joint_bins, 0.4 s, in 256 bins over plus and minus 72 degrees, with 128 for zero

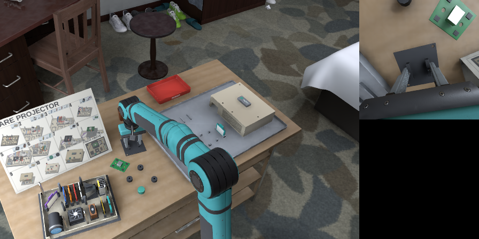R joints 23 9 105 0 66 12, 668 -258 17, 0 0 -100, 57 82 0, 51. Camera -11 498 1216, 35 -60 -72, -83 -55 6

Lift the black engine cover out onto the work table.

128 128 128 128 128 128 152
